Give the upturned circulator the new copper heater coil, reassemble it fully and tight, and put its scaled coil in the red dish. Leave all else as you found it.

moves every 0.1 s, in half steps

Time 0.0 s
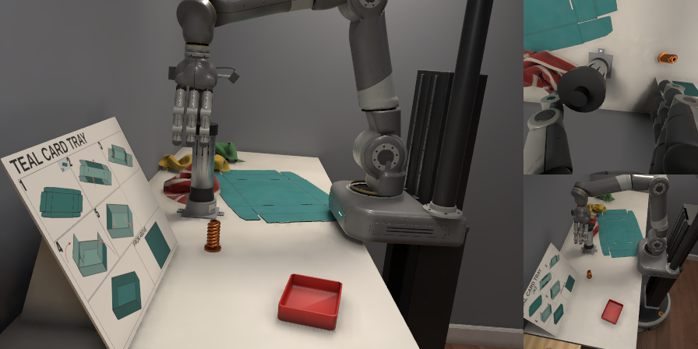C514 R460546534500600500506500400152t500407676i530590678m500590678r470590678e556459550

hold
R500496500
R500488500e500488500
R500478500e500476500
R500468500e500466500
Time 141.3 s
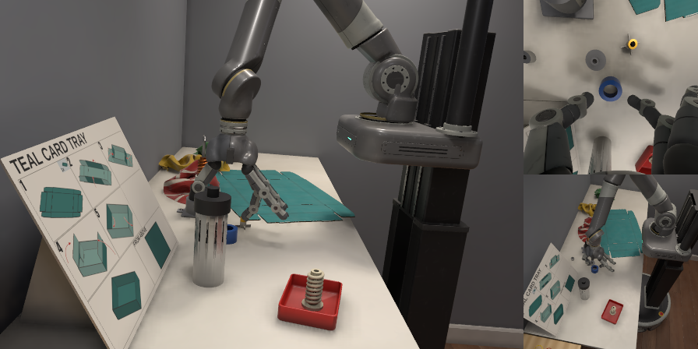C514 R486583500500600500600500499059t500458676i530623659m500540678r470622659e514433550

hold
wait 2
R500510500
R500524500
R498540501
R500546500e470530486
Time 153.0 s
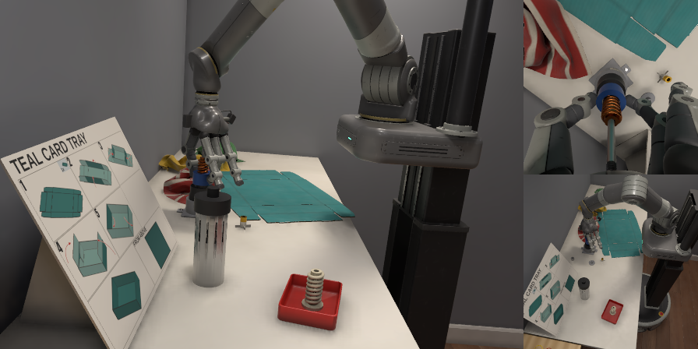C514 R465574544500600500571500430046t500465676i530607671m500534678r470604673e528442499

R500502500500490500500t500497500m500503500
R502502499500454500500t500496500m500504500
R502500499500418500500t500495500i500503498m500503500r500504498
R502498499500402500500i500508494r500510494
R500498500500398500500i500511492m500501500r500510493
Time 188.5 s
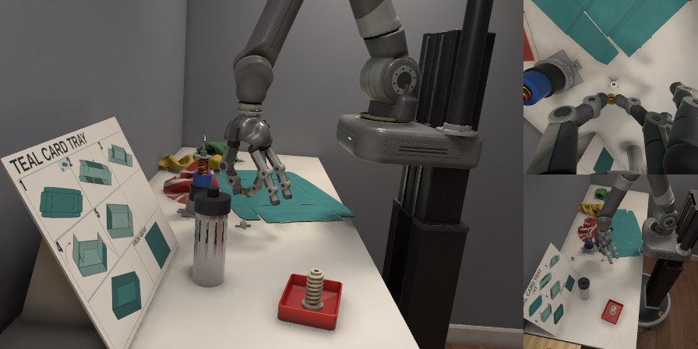C514 R492573525499600500587501451010t500483676i530604671m500516678r470603673e537419538

R483402511i500493504r500493503
R479402513i500493504
R475404517501500497500i500493504r500497501
R469410522r500497501
R457422531
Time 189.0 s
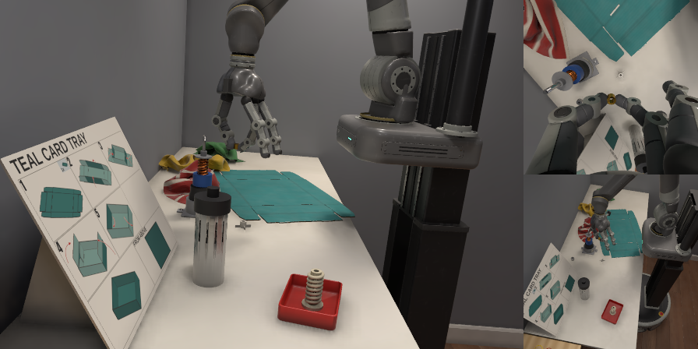C514 R486547529500600500587500451010t500483676i530595676m500516678r470596676e556411546

R446436539
R434458547
R428478552500498500500
R433500549
R448516539
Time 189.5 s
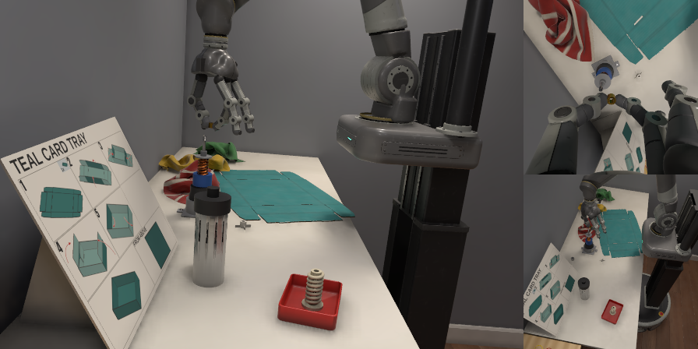C514 R468540542500600500588499452010t500483676i530595677m500516678r470594676e550413548

R469522522
R487518509
R496510502
hold
hold
hold
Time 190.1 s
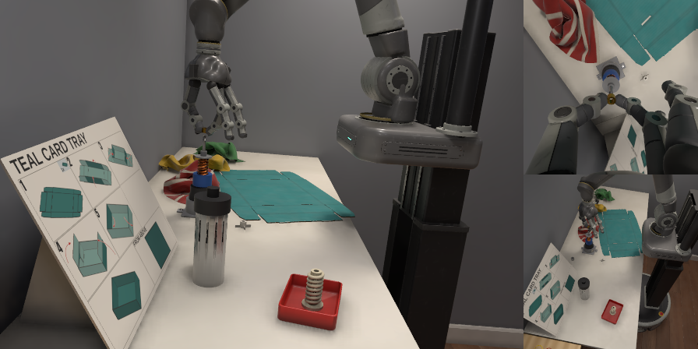C514 R465543544500600500588500452010t500483676i530595677m500516678r470594676e544415548

R500500500501500497500
R498502501499500494500
R497506499499500494500
R497510499
R500510500
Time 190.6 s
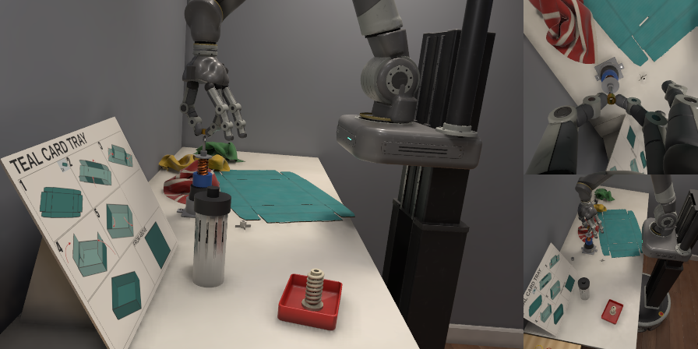C514 R465545544504600500588497452010t500483676i530595677m500516678r470594676e541416547

R501510502
R501510502
R500510500
R500510500
R502510499
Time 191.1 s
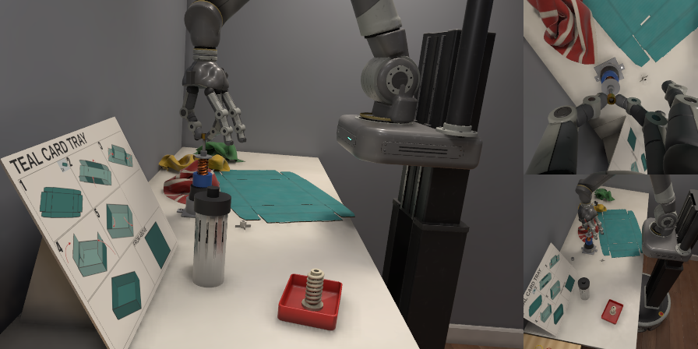C514 R465547544503600500588497452010t500483676i530595677m500516678r470594676e540417547

R502510499
R500510500
R498510501
R500510500
R500510500
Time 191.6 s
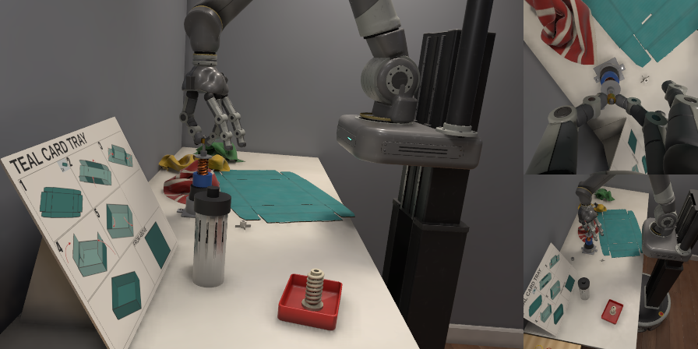C514 R465550544504600500587497452010t500483676i530595677m500516678r470594676e538418547

R500510500
R500510500
R500510500
R501510502
R501510502
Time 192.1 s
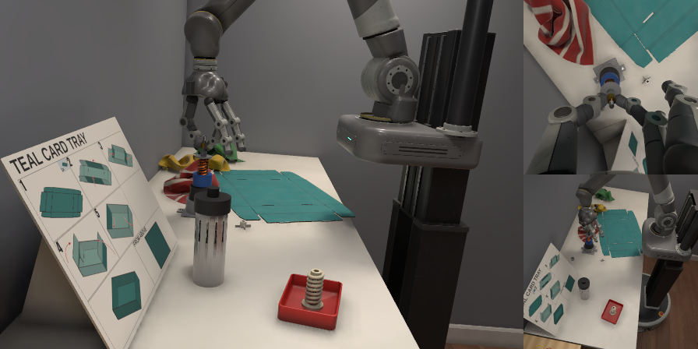C514 R465553544503600500588497452010t500483676i530595677m500516678r470594676e536419547

R500510500
R500510500
R500508500
hold
hold
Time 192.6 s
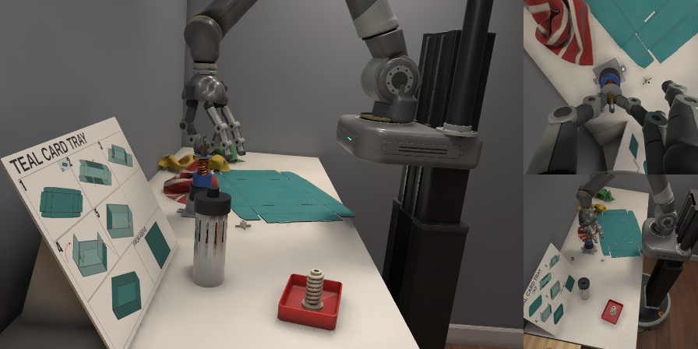C514 R465556544503600500588497452010t500483676i530595677m500516678r470594676e535419547

hold
Rt500504498m500492497
Rt500501500m500499500
Rt500498500m500501500
R500500500499502498500t500497500m500503500
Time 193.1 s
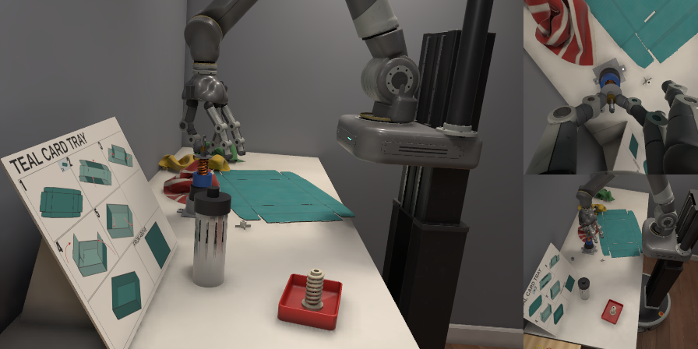C514 R465556544504600500587497452013t500482676i530595677m500518678r470594676e535419547

Rt500496500m500504500
R500498500t500493500i500509496m500506500r500509496
R500486500i500517491m500504500r500516491
R500470500i500521487r500517491e519490493
R500446500i500518488m500501500r500516490
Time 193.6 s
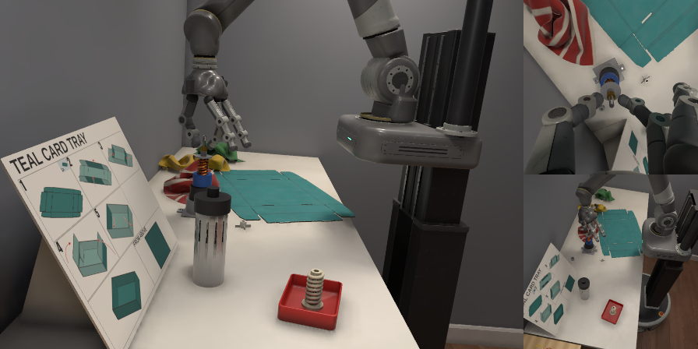C514 R465551544504600499587496451025t500475676i530612667m500523678r470610668e537418547

R503428496i500514489r500513491
R515430490i500509492r500512491
R530446480501500502500
R549476464i500503497r500505496
R563502452
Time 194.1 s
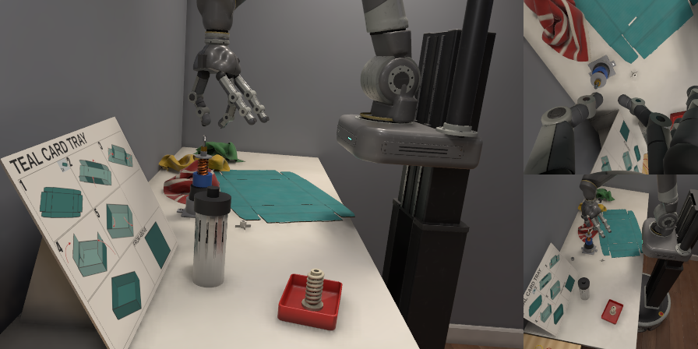C514 R472537539503600499587497451026t500474676i530623658m500523678r470624658e551413547

R567526451501500502500
R566542453501498502500
R555562463
R541578470500500500500
R529588478498500501500
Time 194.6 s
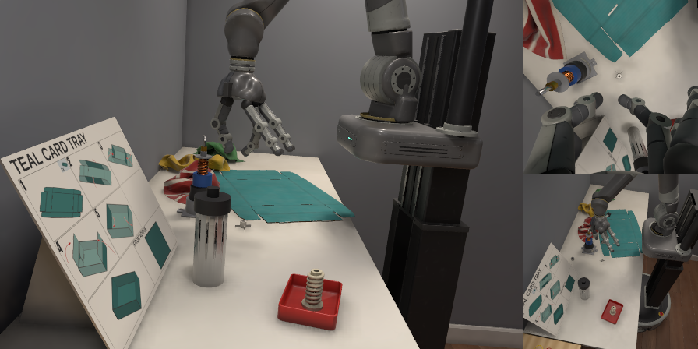C514 R488554527501600501587499451026t500474676i530624657m500523678r470625657e554412545

R521592485
R519594488
R517594489
R514590488499498503500
R513580491
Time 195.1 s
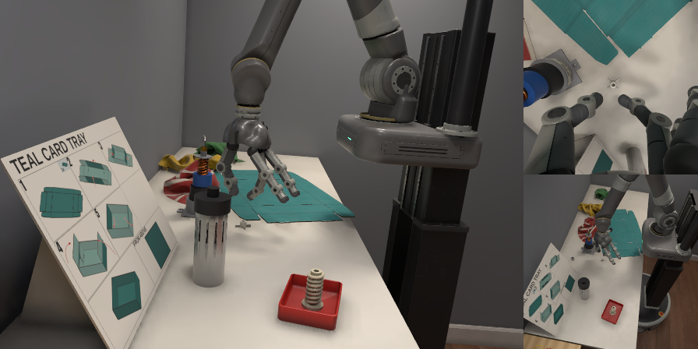C514 R493580524501600500588499452026t500474676i530624657m500523678r470625657e535420538

R511558495
R505536497
R504518498
hold
hold
hold
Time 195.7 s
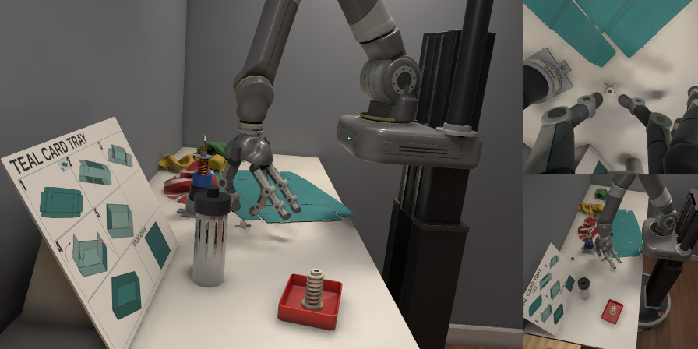C514 R495587523500600500588500452026t500474676i530624657m500523678r470625657e528425534

hold
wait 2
R498510501500502500500
R499520503
R499532503
R501540502500502500500
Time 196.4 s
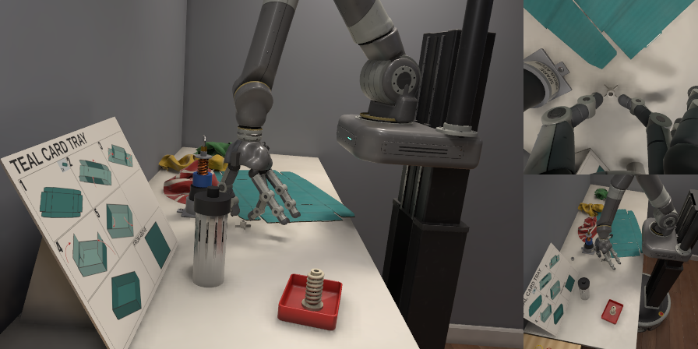C514 R494591523500600500587500451026t500474676i530624657m500523678r470625657e524428534

R500532500
R500518500t500504500m500496500
Rt500505500m500495500
Rt500505500
R502502499500502500500t500505500m500495500
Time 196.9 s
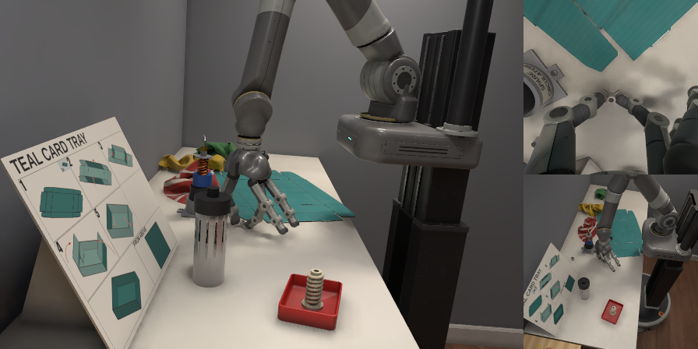C514 R494596523500600500587500450019t500478676i530624657m500519678r470625657e520431532

Rt500505500m500495500
Rt500505500m500495500
Rt500501500m500499500
Rt500504498i500498502m500494497r500499501
Rt500507497i500495504m500488495r500495504
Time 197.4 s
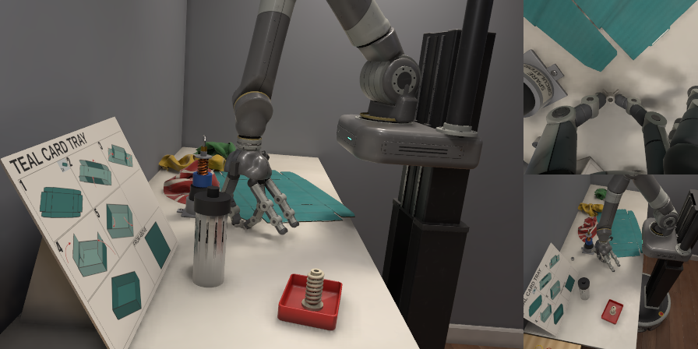C514 R494595523500600500586500450013t500480676i530624657m500516678r470624657e520431532

Rt500510496i500493506m500485494r500491508
Ri500492506
R501500502i500492506r500492506
R501488502i500492506r500492506
R500468500t500508498i500492505m500489496r500492506
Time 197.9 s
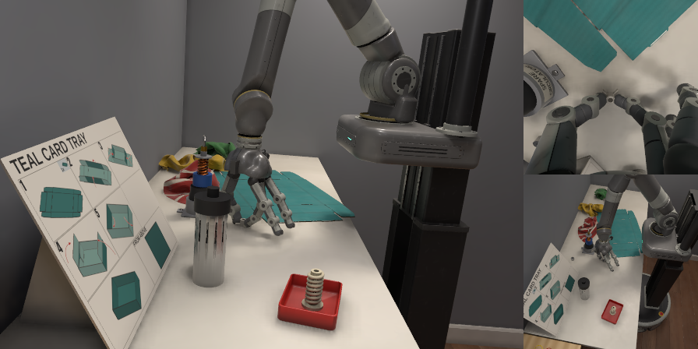C514 R494594523500600500586500450011t500481675i530612667m500515678r470612667e521431532

R496442502t500505499i500492505m500493498r500492505e549460509
R494422505t500504499i500492505m500494498r500498501e569450517
R490408507i500493504r500501499
R485402510t500505498i500493504m500491497r500499501
R483400511t500506498i500493504m500490496r500496502
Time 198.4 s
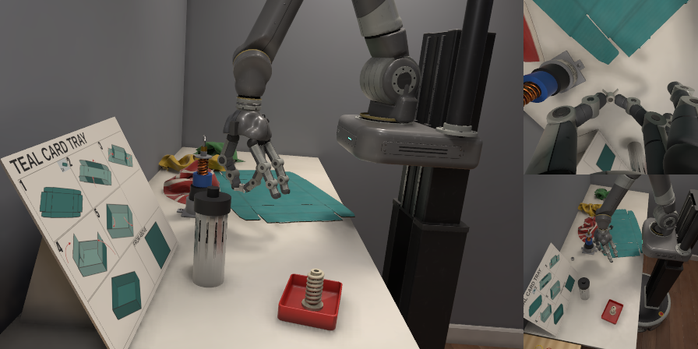C514 R492570525499600500586500450011t500481676i530601673m500516678r470608670e540418539

R483400511t500507497i500494503m500488495r500496502
R479402515t500508497m500487495r500499500
R474406520t500509496i500497501m500486494r500497502
R462416526r500495503
R448428535502498499500
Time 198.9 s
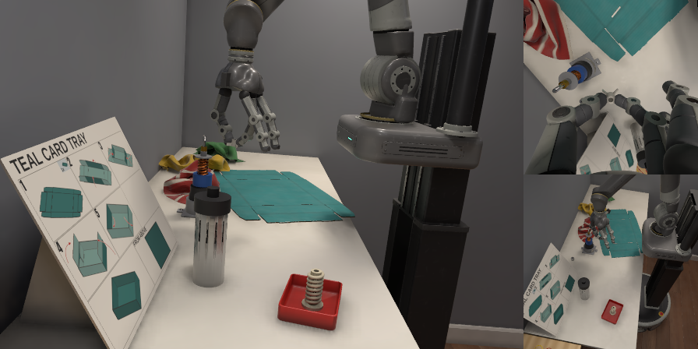C514 R484544531499600500587500450010t500482675i530595676m500515678r470601674e557411546

R435448544t500508497r500498501
R427468550502498499500
R433492549
R443510542500498500500
R463516528
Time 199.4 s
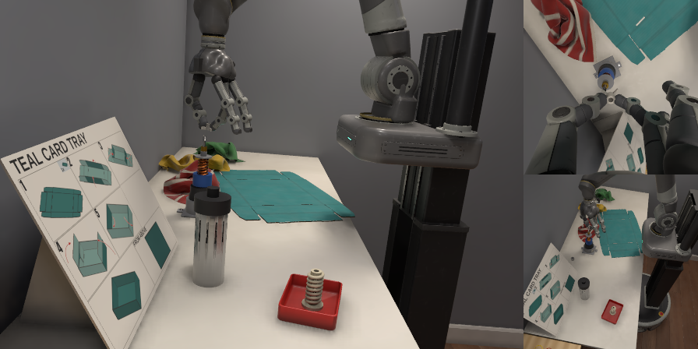C514 R467540543500600500588500452010t500482675i530595676m500515678r470600674e548413548

R482516513t500507498i500499501m500487495r500499500
R495508503t500506498m500489496
Rt500503499m500493497r500499500
R500500500i500503498m500494498r500499500
Ri500505497r500501499
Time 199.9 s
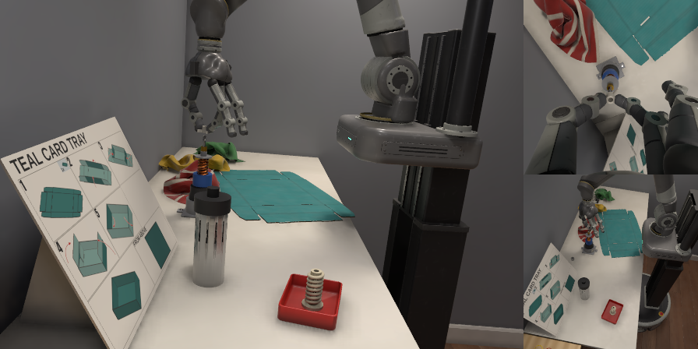C514 R466542544500600500588500452011t500481676i530595676m500516678r470598675e546414548

Ri500506497r500502499
R498502501498500496500i500505498r500503498
R496504500497500490500
R496506500
R498510501
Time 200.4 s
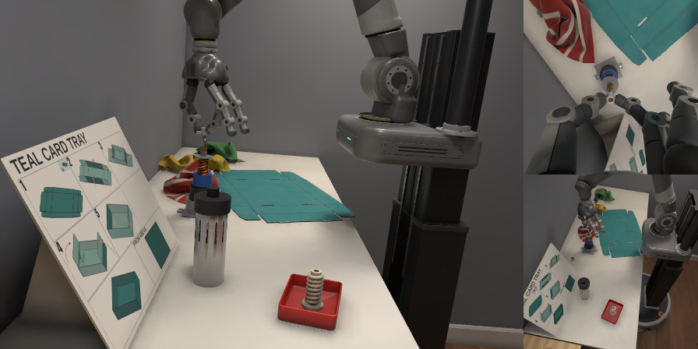C514 R465543544504600499588496452012t500481676i530602673m500516678r470601673e542416548

R503510501
R503510501
R498510501i500501499r500501500
R498510501
R500508500
